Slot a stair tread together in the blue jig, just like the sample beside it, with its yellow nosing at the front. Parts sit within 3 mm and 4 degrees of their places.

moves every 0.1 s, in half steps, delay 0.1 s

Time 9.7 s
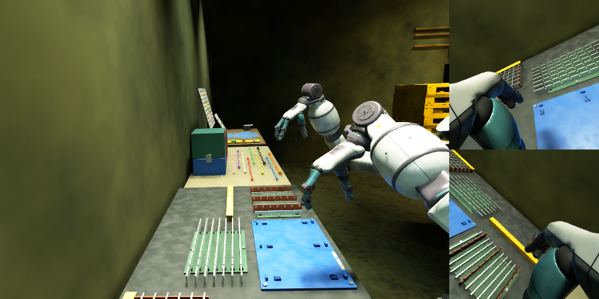C512 R583563616500600500403500476119t521486652i530630654m506630655e666602642 L572581449499600500597501524119t521514652i530370654m506370654e623579356

hold
R500496500 L500496500
R502488500e496492499 L500486500e502490502
R502476500e496482497 L502474500e504480503
R502466500e498470498 L502464500e506468503
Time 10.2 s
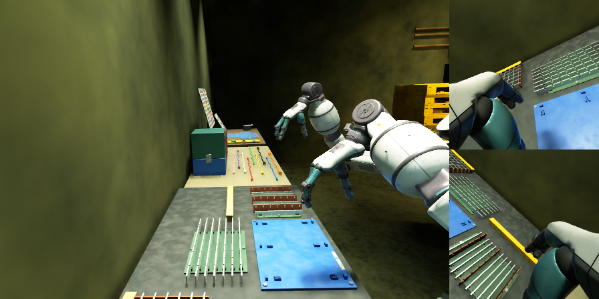C512 R583560616500600500403500476119t521486652i530630654m506630655e665600642 L572577449499600500597501524119t521514652i530370654m506370654e623577357

R502458500e500460500 L502458500e508462503
R502450500e500452500 L502452500e505456505
R500442500500500502500e498446502 L500442500500500502500e505452507
R500448500e500452502 L500448500e503458507
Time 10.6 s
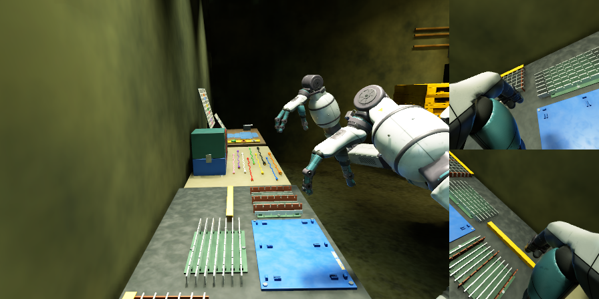C512 R584549617500600500403500476119t521486652i530630654m506630655e665590642 L572566449499600500597501524119t521514652i530370654m506370654e624567358

R500462500e500464500 L500462500e503468505
R500464500e500462500 L500462500e503466505
R498464500e500462500 L498464500e504466503
R500468500e500468500 L500468500e504470503
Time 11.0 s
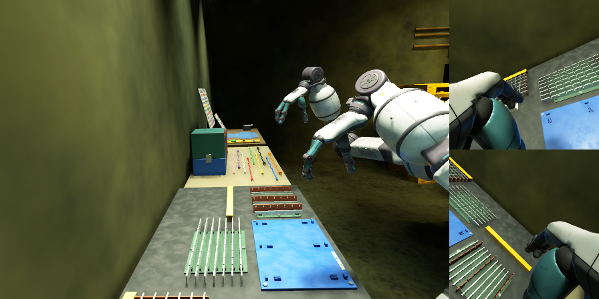C512 R584540617500600500403499476119t521486652i530630654m506630655e665581642 L572558449499600500597502524119t521514652i530370654m506370654e625560359

R500466500e502468500 L500468500e504470503
R500464500e502464500 L500464500e504466503
R500466500e502466500 L502466500e504468503
R502466500e502466500 L502466500e503470505
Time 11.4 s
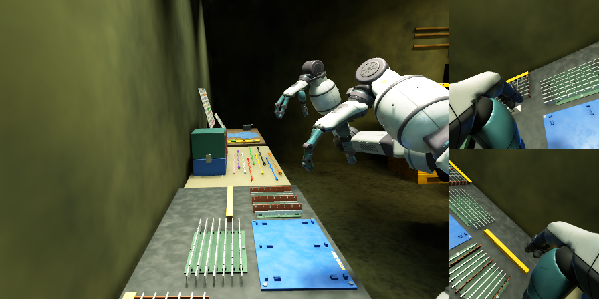C512 R584533617499600500403499476119t521486652i530630654m506630655e665574642 L572550449498600500597502524119t521514652i530370654m506370654e626553359

R500464500e502464500 L500464500e504468503
R500468500e500468500 L500466500e506468503
R500466500e502466500 L500466500e506468503
R500458500e502458500 L500458500e505464505
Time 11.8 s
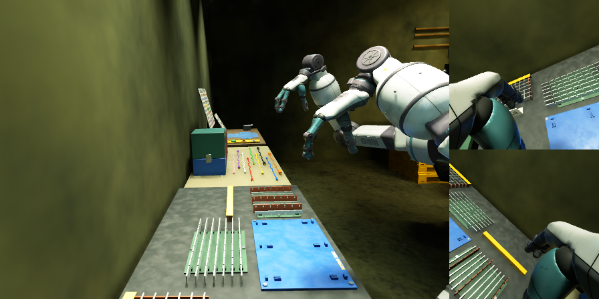C512 R584525617499600500403499476119t521486652i530630654m506630655e665566642 L572543450499600500597501524119t521514652i530370654m506370654e627546360

R500456500e502456500 L500456500e505462505
R502460500e502460500 L500462500e505466505
R500466500e504464501 L500466500e505472505
R498466500e504466501 L500466500e507472505
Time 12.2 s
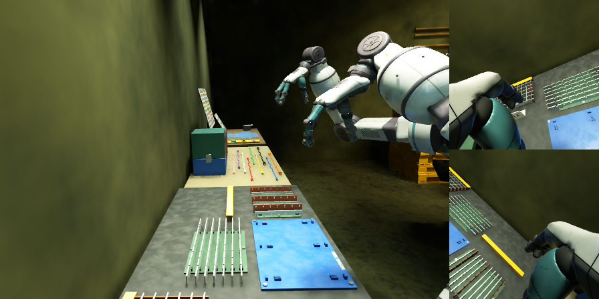C512 R584517617499600500403499476119t521486652i530630654m506630655e666557642 L573534450498600500597502524119t521514652i530370654m506370654e628538361

R498468500e502464498 L498468500e509472505
R498474498e503472496 L498476500e514472502
R498486498e502480498 L498488500
R496496499500500498500e496496497 L498502500500500498500
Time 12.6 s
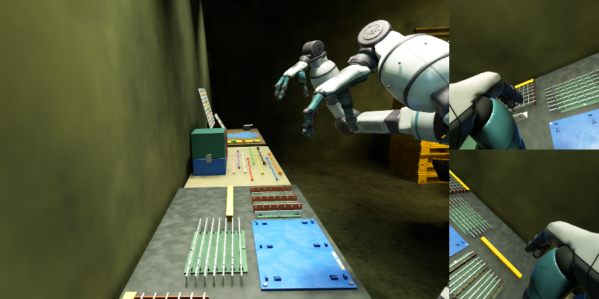C512 R584511616499600500403499476119t521486652i530630654m506630655e667551642 L572528450498600500597502524119t521514652i530370654m506370654e630533362

R496504499e498500500 L498508500
Re498498500
L500496500
hold
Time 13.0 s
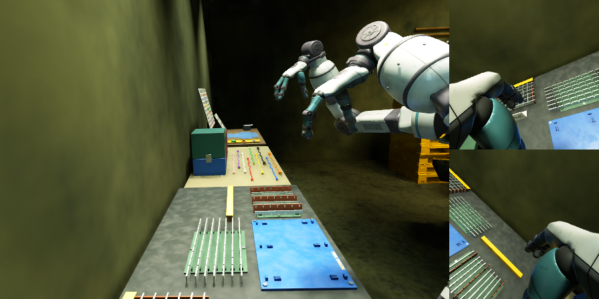C512 R583512616501600500403501476119t521486652i530630654m506630655e666551642 L572530449500600500597500524119t521514652i530370654m506370654e630533362

hold
B500497496
B501491489
B503484481
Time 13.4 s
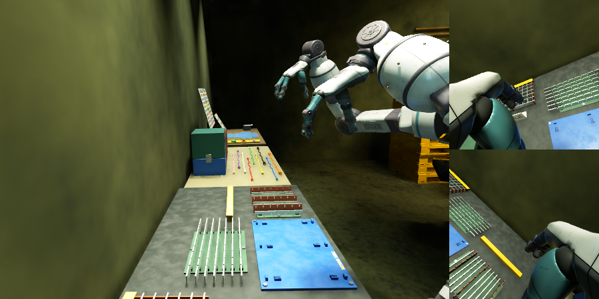C512 R585511619500600500403500478119t521486652i530630654m506630655e668551644 L571529452499600500597501522119t521514652i530370654m506370654e628533365

B504477474
B504472469
B504468464
B504466462
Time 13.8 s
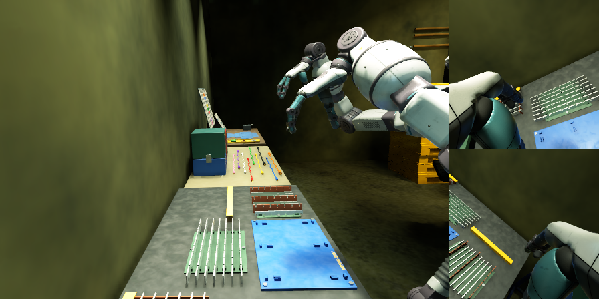C512 R593512644501600500401501487119t521486652i530630654m506630655e678551660 L564530479500600500599500513119t521514652i530370654m506370654e614533386

B504466461
B504468463
B503470466
B503474471
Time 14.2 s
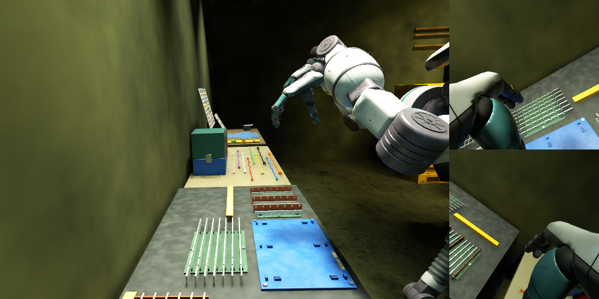C512 R608512672500600500400500498119t521486652i530630654m506630655e694551679 L561529512499600500600501502119t521514652i530370654m506370654e599533413

B503480477
B502487484
B501494492
hold
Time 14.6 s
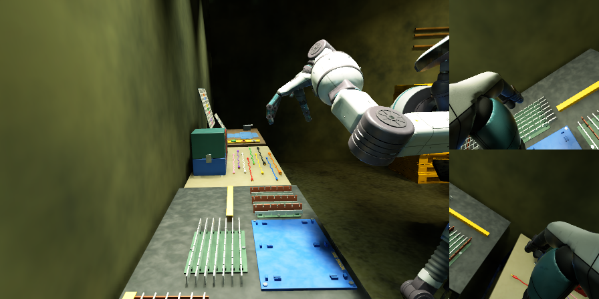C512 R616512685500600499400500503119t521486652i530630654m506630655e702551686 L560529527499600499600501497119t521514652i530370654m506370654e593533426

hold
hold
hold
hold
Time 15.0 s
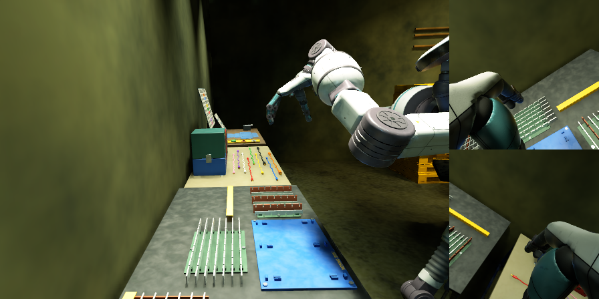C512 R615511683500600500400500503119t521486652i530630654m506630655e702551686 L560529525499600500600501497119t521514652i530370654m506370654e593533426

hold
Li498500500m500512500
Li495500500m500542491
Li493500499m501567464
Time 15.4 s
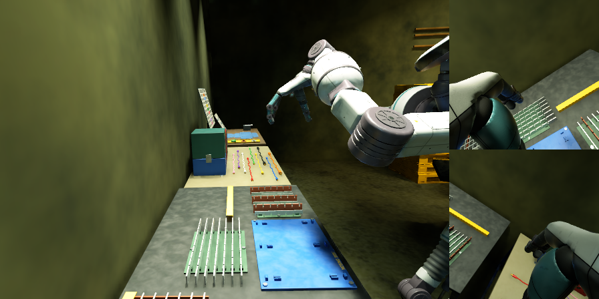C512 R615511684500600500400500503119t521486652i530630654m506630655e702551686 L560529526499600500600501497115t521514652i528371654m506386654e593533426

Li494500499m502560445
Lm501533454
Lm500510474
Lm501503491
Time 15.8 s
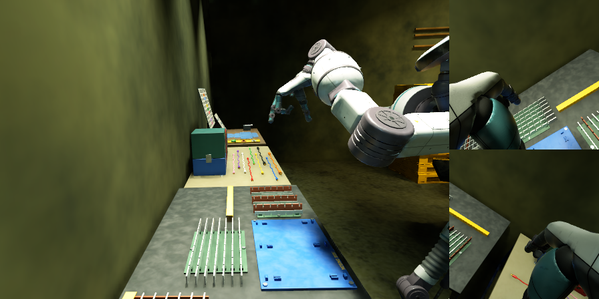C512 R615511684500600500400500503119t521486652i530630654m506630655e702551686 L560529526499600500600501497085t521514652i522371653m508446599e593533426

Lm501500494
hold
hold
Ri498500500m500488500 L500500500
Ri495500500m500458491
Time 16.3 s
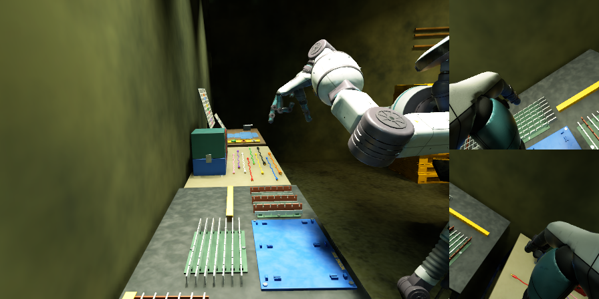C512 R615511684500600500400500503119t521486652i530630654m506630655e702551686 L560529526499600500600501497086t521514652i522371653m509446593e593533426

Ri493500499m501433464
Ri494500499m503440445
Rm501467454
Rm500491477
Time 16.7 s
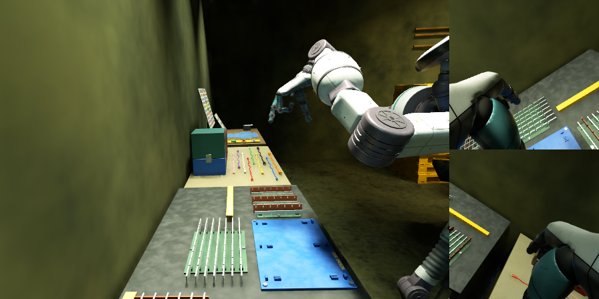C512 R615511684500600500400500503087t521486652i523629653m507558611e702551686 L560529526499600500600501497086t521514652i522371653m509446593e593533426

Rm501497491
Rm501500494
Rm501500495
hold
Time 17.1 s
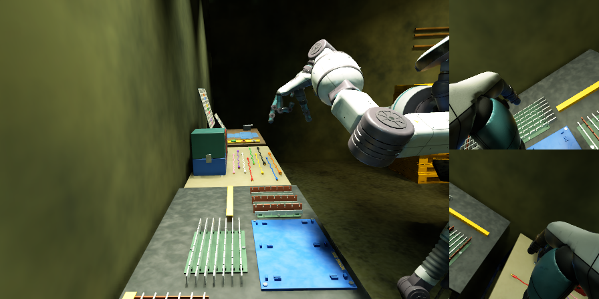C512 R615511684500600500400500503085t521486652i522629653m509554594e702551686 L560529526499600500600501497086t521514652i522371653m509446593e593533426

hold
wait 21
R498504500500498500500
R492512499500494498500
R484522500498490498500e488508498
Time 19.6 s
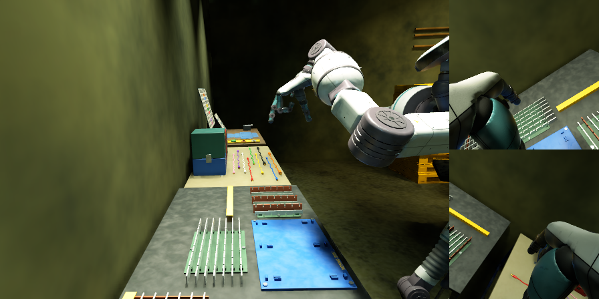C512 R615512684500600500400500502085t521486652i522629653m509555593e702551686 L560529526499600500600501497086t521514652i522371653m509446593e593533426

R478530499498488498500e486518496
R470540496497484495500e482520495
R463548492497478495500e477522494
R457558490497472495500e473530492
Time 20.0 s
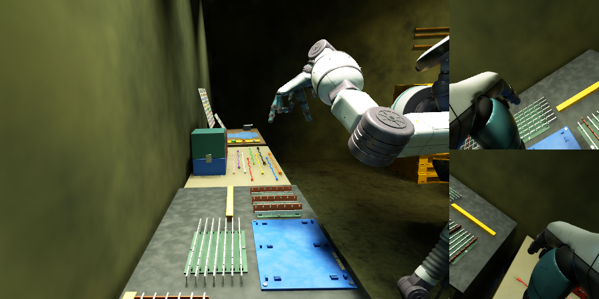C512 R610519683504600498400504491085t521486652i522629653m509555593e698555685 L560529526499600500600501497086t521514652i522371653m509446593e593533426

R450562484497470495500e467528491
R445568478495468495500e463530488
R438572470494464497500e458534486
R433574464494460499500e452534483
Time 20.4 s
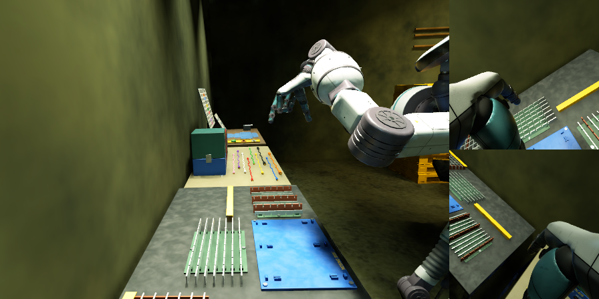C512 R599533679508600497406507467085t521486652i522629653m509555593e690561683 L560529526499600500600501497086t521514652i522371653m509446593e593533426

R428578455494458499500e448532482
R425576446496458501500
R422572440495456503500e441526477
R421570432493454503500e439522475
